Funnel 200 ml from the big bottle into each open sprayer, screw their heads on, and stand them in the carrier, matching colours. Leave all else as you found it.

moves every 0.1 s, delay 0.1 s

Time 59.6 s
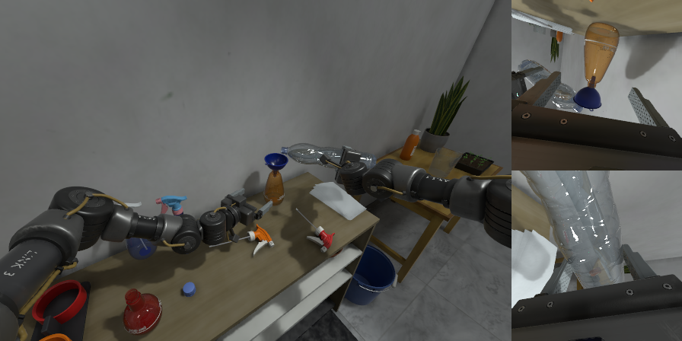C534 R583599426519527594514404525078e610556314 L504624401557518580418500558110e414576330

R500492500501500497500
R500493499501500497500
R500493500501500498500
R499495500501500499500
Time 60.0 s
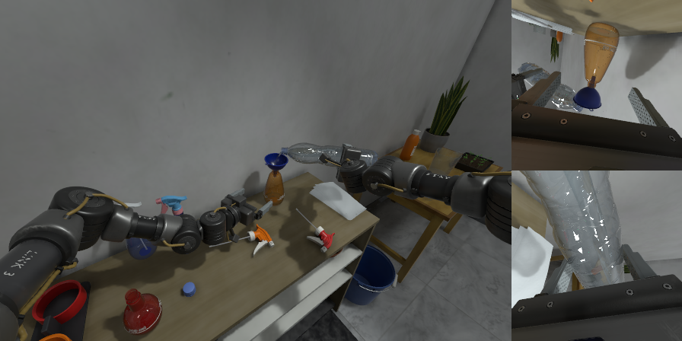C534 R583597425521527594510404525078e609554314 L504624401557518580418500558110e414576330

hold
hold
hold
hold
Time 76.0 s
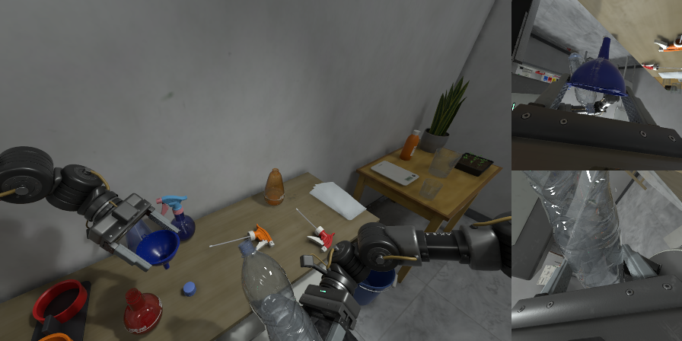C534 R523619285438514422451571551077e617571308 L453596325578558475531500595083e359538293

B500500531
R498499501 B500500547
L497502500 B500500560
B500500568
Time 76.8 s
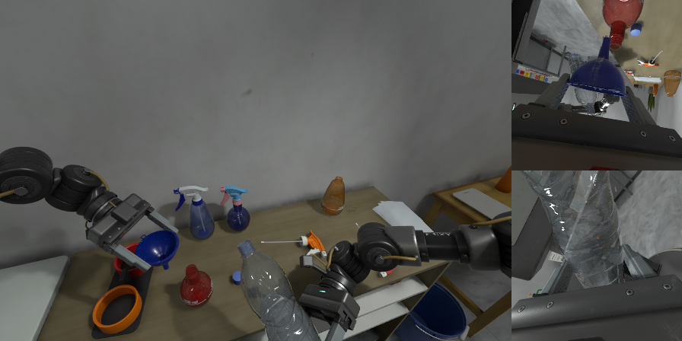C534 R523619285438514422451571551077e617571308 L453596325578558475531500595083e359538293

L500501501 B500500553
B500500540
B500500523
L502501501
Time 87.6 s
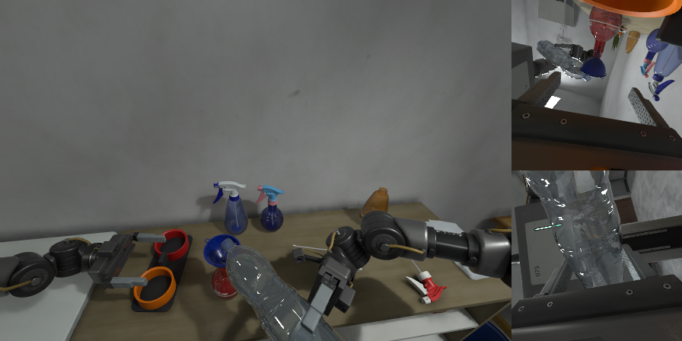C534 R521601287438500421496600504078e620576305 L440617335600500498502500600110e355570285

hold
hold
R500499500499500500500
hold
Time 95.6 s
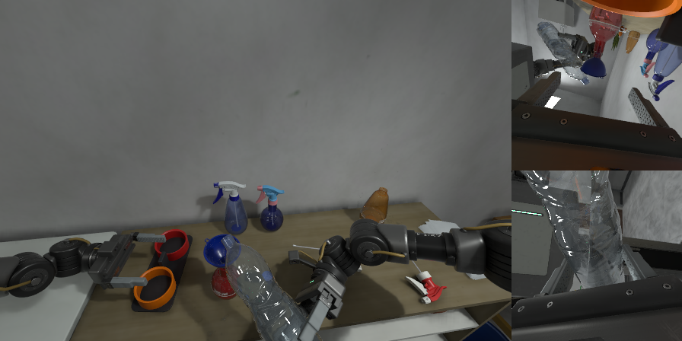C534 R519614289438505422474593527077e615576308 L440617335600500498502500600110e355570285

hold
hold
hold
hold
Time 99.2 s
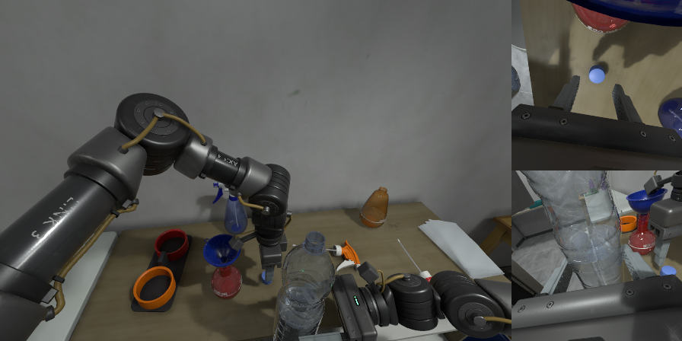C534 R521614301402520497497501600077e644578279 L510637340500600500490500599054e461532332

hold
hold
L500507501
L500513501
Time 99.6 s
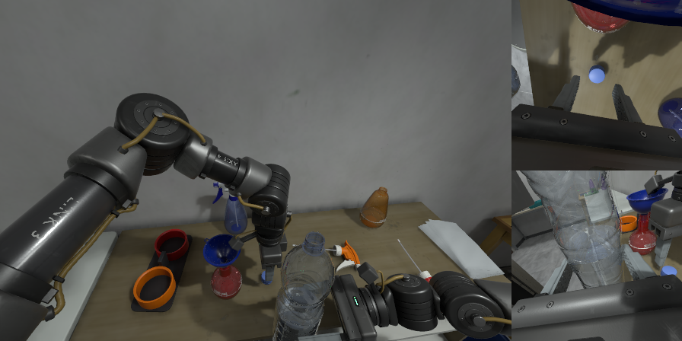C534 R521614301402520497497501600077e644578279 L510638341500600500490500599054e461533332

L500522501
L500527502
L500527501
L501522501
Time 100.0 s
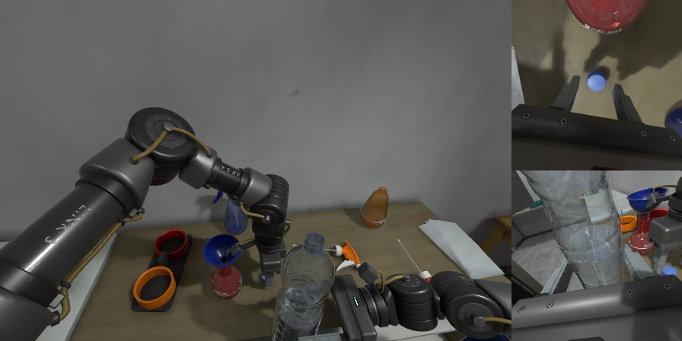C534 R521614301402520497497501600077e644578279 L510647341500600499490500599054e463540333

L500515501
L500509501
hold
L500502501500499500460
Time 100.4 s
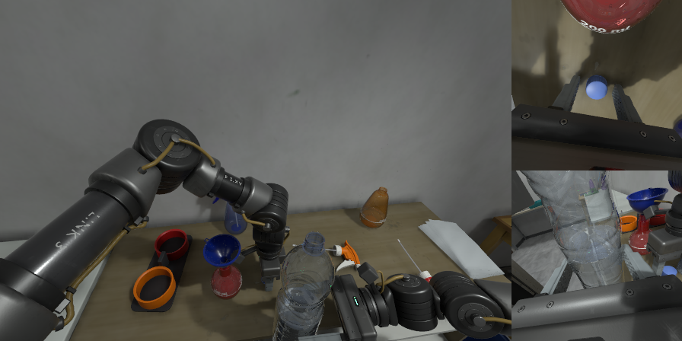C534 R521614301402520497497501600077e644578279 L511651341500600500490500599054e463543333

L500502501500499500460
L500502500500500500460
hold
L500501501500500500462
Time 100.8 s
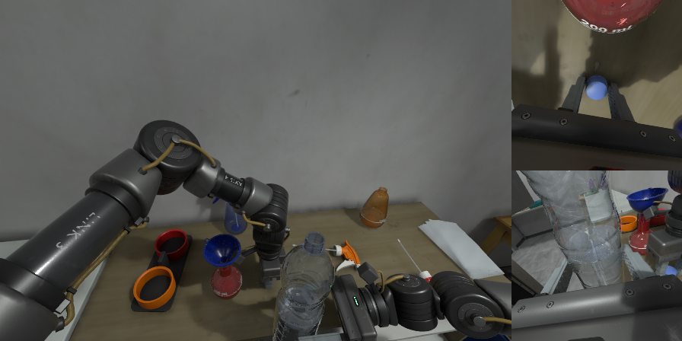C534 R521614301402520497497501600077e644578279 L511651340500600500489500599032e463543333

hold
L500500501
L499497500
L499491501500499500500
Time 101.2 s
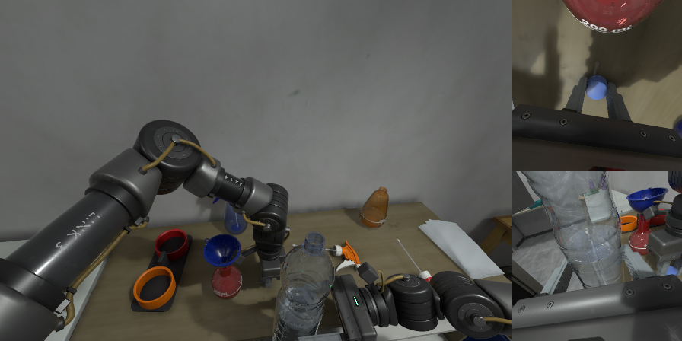C534 R521614301402520497497501600077e644578279 L511651340500600500489500599032e463543333

L500481504500494500500
L501471507500487500500
L502462511500473500500
L502456514499460500500
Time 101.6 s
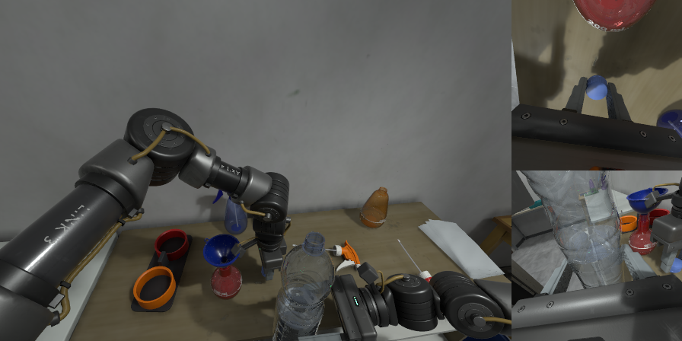C534 R521614301402520497497501600077e644578279 L511640343500600500471500596032e461536333

L503452514499451500500e492472496
L503450512500445500500
L503448508500443501500
L502449504500442501500
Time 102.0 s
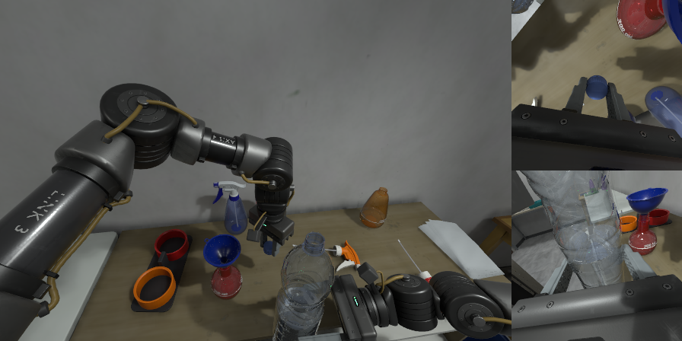C534 R521614301402520497497501600077e644578279 L512617347500600500410500544032e458527331

L502448501500442501500e496465489
L501450498500443501500e498459485
L502450495500443500500e498456482
L501450492500443500500e497456479
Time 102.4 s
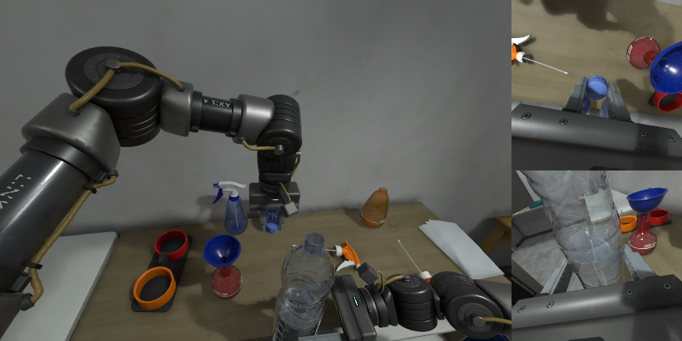C534 R521615301402520497497501600077e644578279 L513599346500600500403500477032e457513327

L501449489499442500500e496456477
R499499502 L500449486499443500500e496459476
R496499506501500501500 L500449483499443500500e495459473
R492500513 L500449480500442501500e495459469
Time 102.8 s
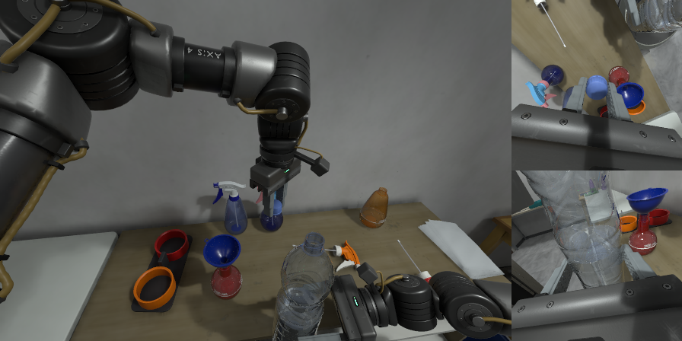C534 R521614301402520497497501600077e644578279 L513578341500600500448500415032e456497317

R486500523 L500448477500442501500e495460467
R482500531500500500500 L499449474500443500500e494460464
R479500536 L498451471499445500500e492463464
R479500535 L498455469499448500500e492467464
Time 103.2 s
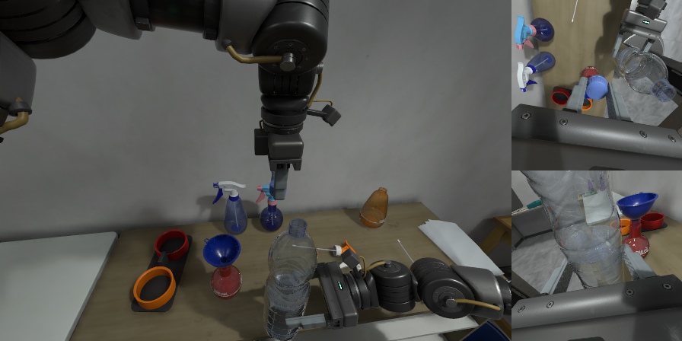C534 R514615312402521497497501600077e637579288 L513557330500600500523500403032e454482304

R482500527 L499466474499460500500e493477473
R488499519500501500500 L499477480500472500500e494484479
R495499510 L500489490500486500500e496491488
R499499505 L500497497500495500500e497494493
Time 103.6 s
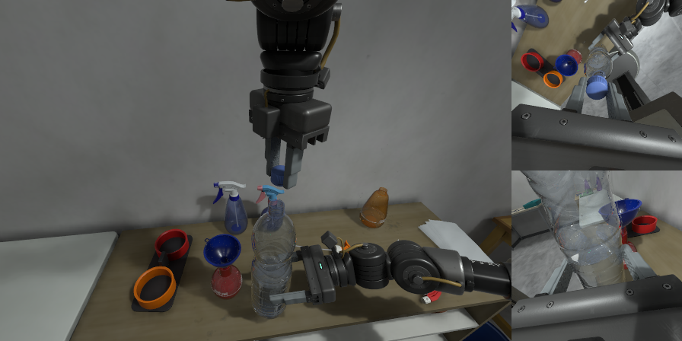C534 R509614320402521498498501600077e631580294 L512546321500600500561500421032e453476296

L500501501499499500500
hold
L500501502
hold
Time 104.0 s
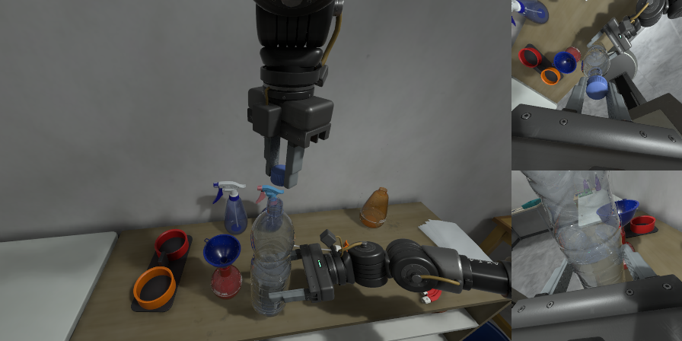C534 R509615320402521498498501600077e631580294 L512546322500600499562500421032e453476296

L500503501498500500500
L499507501495500500500
L497513502490500499500
L496519503485500499500
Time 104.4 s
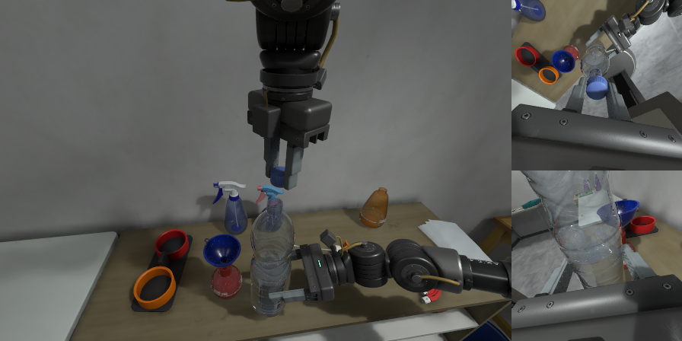C534 R509615320402521498498500600077e631580294 L512548322500600493562495421032e453478299

L495521503484500499500
R500500501 L496519503487500499500
L498514501492500500500
L499509499496500500500
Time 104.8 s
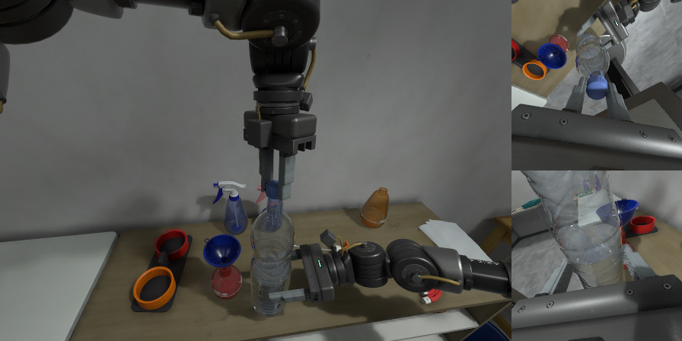C534 R509615320402521498498501600077e631580294 L510555322501597475562480424032e453484306

L500505498
L500503498
L500502498
L500501497
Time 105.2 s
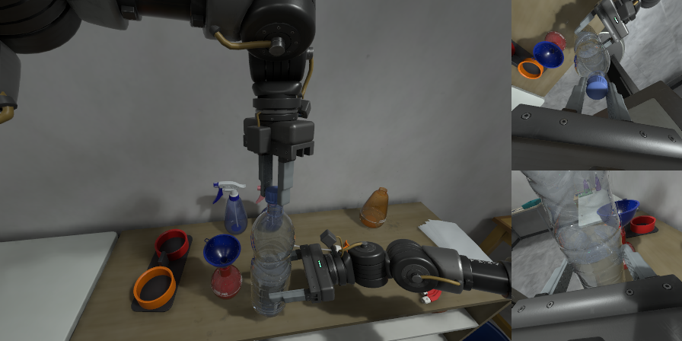C534 R509615320402521498498501600077e631580294 L510557321501597474562479424032e452485307

L500502497502500500500
L500503498504500500500
L500503500507500500500
L500503501510500500500
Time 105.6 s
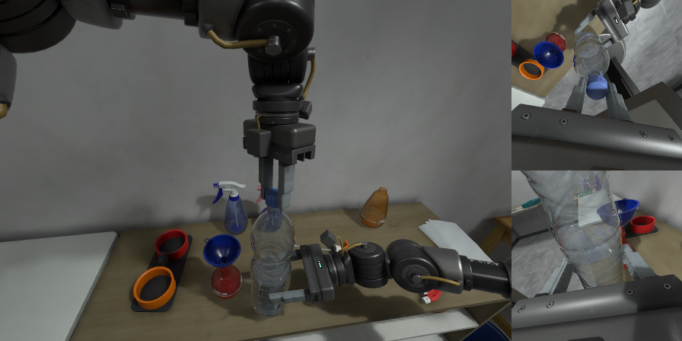C534 R509615320402521498498500600077e631580294 L510557320501598481562485423032e450485307

L500503502512500500500
L500503502512500500500
L500502502510500501500
L500502502507500501500
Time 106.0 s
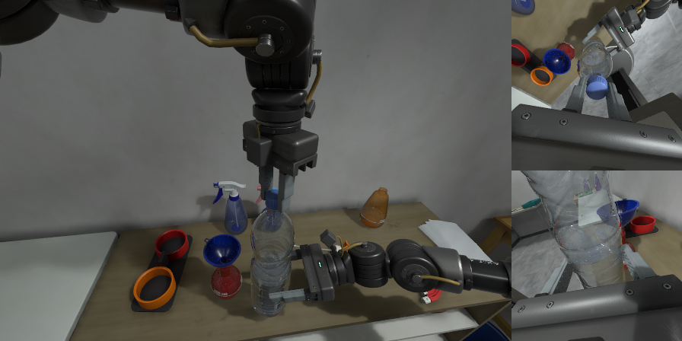C534 R509615320402521498498500600077e631580294 L510558320501600495562496421032e449483306

L500502502
L500502502501500500500
hold
hold
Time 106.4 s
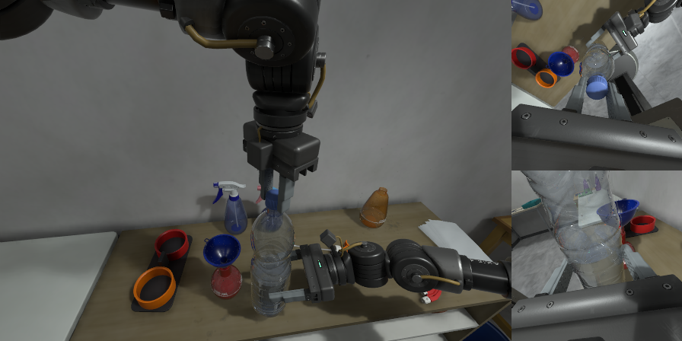C534 R509615320402521498498501600077e631580294 L510558321500600498562498421032e449482305

hold
L500502500500496500500
L500504500500491500500
L500506501500485500500e497500501
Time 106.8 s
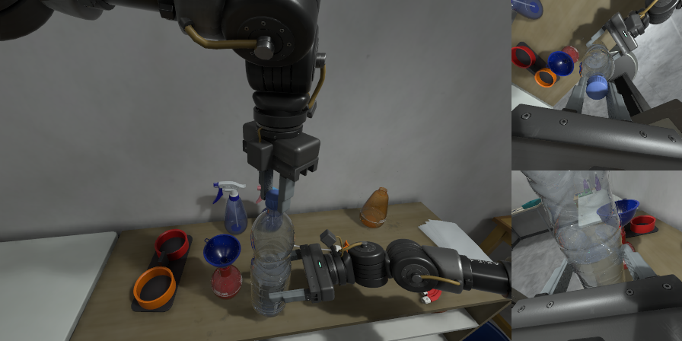C534 R509615320402521498498501600077e631580294 L510559321501600498568499426032e448483306

L500507501500482500500
L500507501500483500500
L500505501500489500500
R500500501500498501500 L500503501500501500500
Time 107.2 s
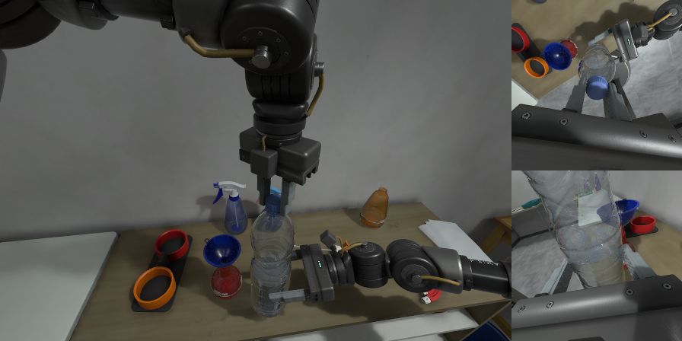C534 R509615320402522497497501600077e631580294 L510561321500600499580499440032e448484307

R500499501501496501500 L500502500499516500500
R500499501501494501500 L500502500499533499500
R500499500501491501500 L499501501499547499500e498491490
R500499501501490501500 L499502501499554499500
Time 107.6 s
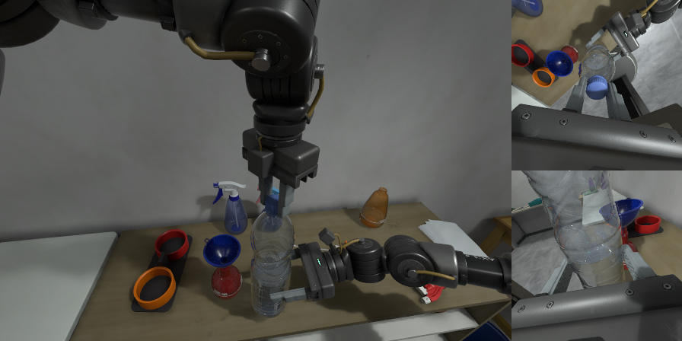C534 R509615320403521487487501599077e629578296 L510561321500600499543499410032e448483306

R499499501501490502500 L500501501499555499500
R499499500501490502500 L500502500499556499500e500489488
R500499500501490501500 L500502501500556499500
R500499500501489501500 L500501501500556499500
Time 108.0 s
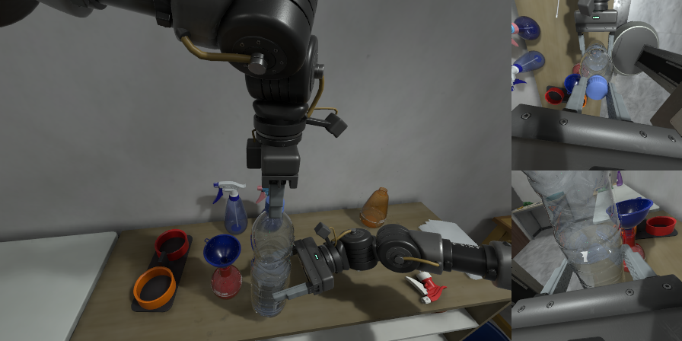C534 R509615320405521476475501597077e625577300 L510561321500600499478499403032e449479302

R500499501501489501500 L500501501499555499500
R500500501501490501500 L500502501499555499500e500490487
R500500501501490501500 L500502501500556498500
R500499500501490501500 L500501500500556499500
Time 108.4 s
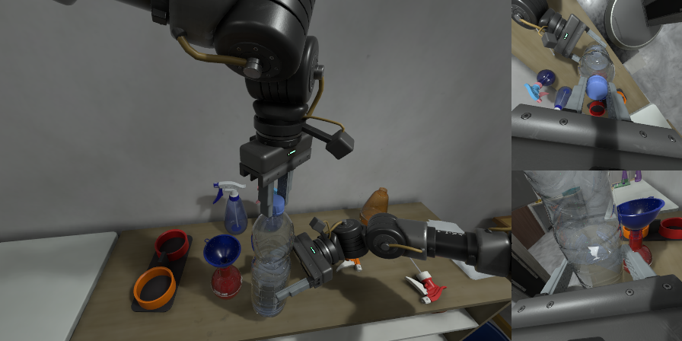C534 R509615320410521462462501592077e620574305 L511561321501600499417500445032e450476297

R500499500501490501500 L500501500500555499500
R500500501501490501500 L500502501500555499500e502491486
R500500501501489501500 L500502502500556499500
R499500501501489501500 L500502501499556499500
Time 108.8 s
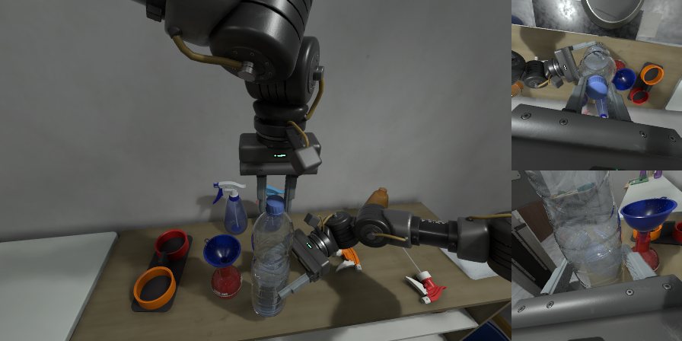C534 R510615320416520450449500586077e613571310 L511561321500600499402501518032e452474293

R499499500501490501500 L500501501500555499500
R500500500501490501500 L500501500500556498500e499495491
R500500500501490501500 L500501500500556498500e497496494
R500500501501489501500 L500501501500556498500e496498498
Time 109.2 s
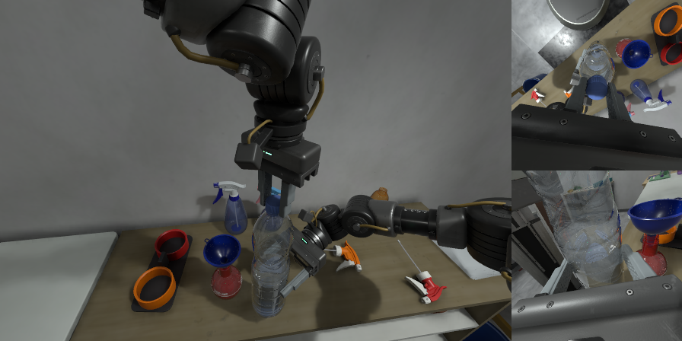C534 R509615319425520437436500577077e606568315 L511561321500600499449501586032e453472291

R499500501500489501500 L500501501499556499500
R499500501501490501500 L500502501499555498500e496499499
R500500500501490501500 L500502500500556498500e496498498
R500500500501490501500 L500501500500555498500e494499500
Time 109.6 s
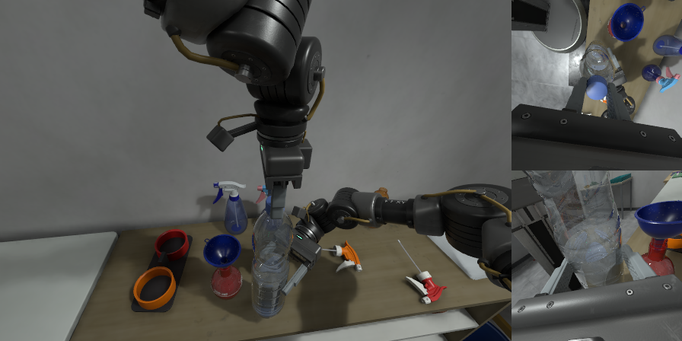C534 R510615319435520427425500566077e596564319 L511561320500600499523501597032e453472290

R500500500501490501500 L500501501499555498500
R500500501500490501500 L500502501499556498500e496499499
R500500501500490501500 L500501501499555498500e495499501
R499500501501489501500 L500501500500556498500e495499500
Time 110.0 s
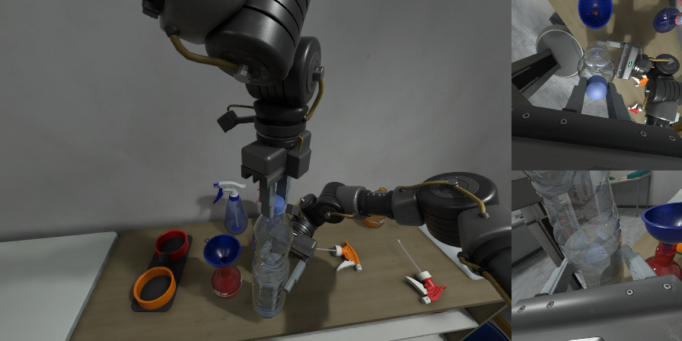C534 R510615319446520418417500555077e586561322 L511562321500600499584501555032e453472290

R499500501500490501500 L500501500499554498500
R500500500501491501500 L500501500499548498500
R501500500500492501500 L501501501499538499500
R501500500 L501500501501524499500
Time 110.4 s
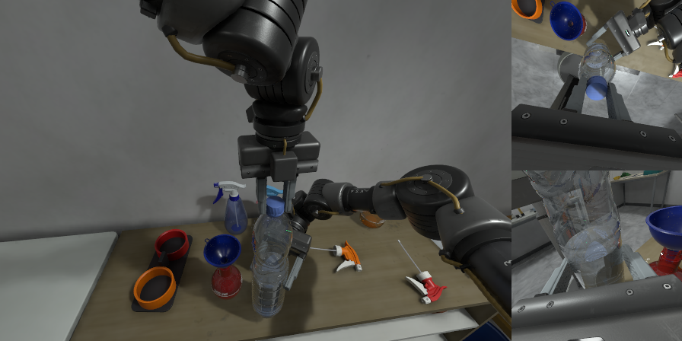C534 R510614319453520414412499548077e579559323 L511562321501600498600499505031e454472289

L501498501
R500501500500497500504 L500497500
L500496500
hold
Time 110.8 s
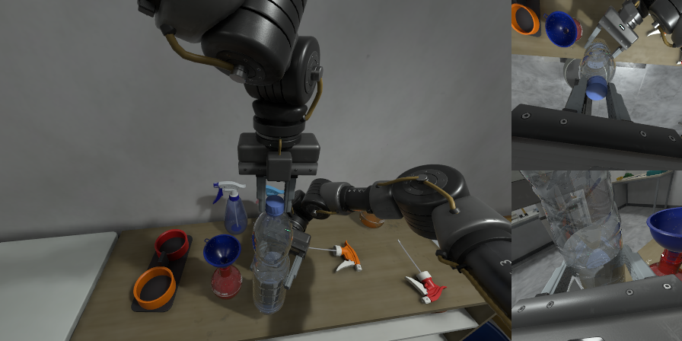C534 R510614319454519414412499547076e578559323 L510561321500600499600499497031e454471288

R501502500
L501497501
hold
hold
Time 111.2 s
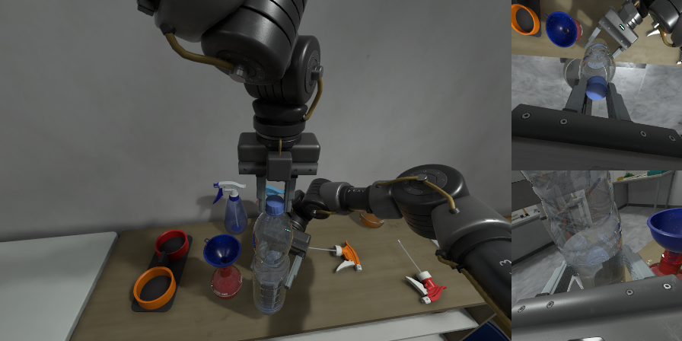C534 R510614319454519413412500547075e578559323 L510561321500600499600499497031e454471288

hold
hold
L500498500
L500499500
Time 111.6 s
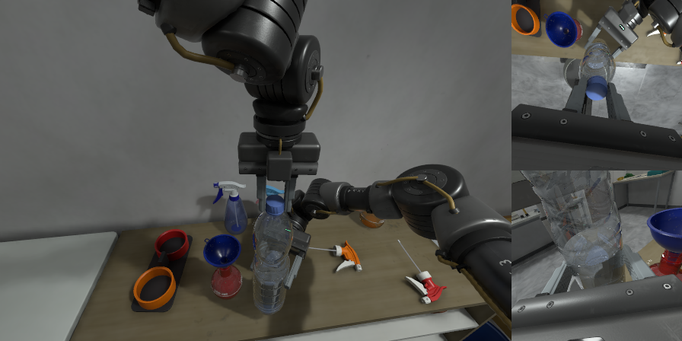C534 R510614319454519413412500547075e578559323 L510561321501600499600499497031e454471288

L500500500
L500500501499503500523
L500500501
hold
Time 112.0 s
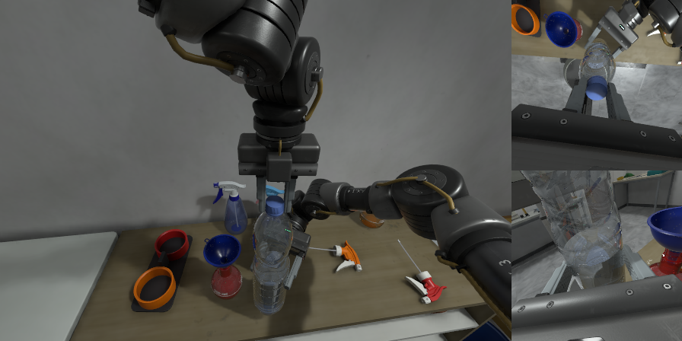C534 R510615319454519413412500547075e578559323 L511561321500600499600500496038e454471288

L500500500500502500500
hold
hold
R500499503 L501501501
